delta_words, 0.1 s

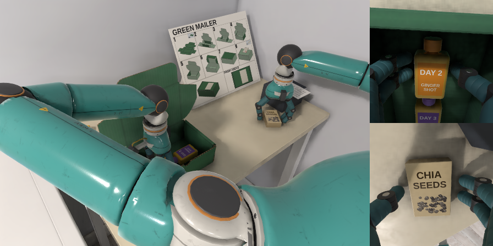R 323 597 763, 0 100 0, 100 0 -2, 70, tips 0 -44 145, 12 43 147, -12 43 147. L -67 594 517, 0 100 0, -61 0 79, 48, tips 0 33 145, 12 -32 146, -12 -32 147. Base. Camera 617, 1 64 77, 100 -2 0

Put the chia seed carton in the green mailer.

R right 0 close 2t500502500i500498500m500498500 L right 1 up 11 near 1 open 1t500500500i500499500m500499500 B500500500
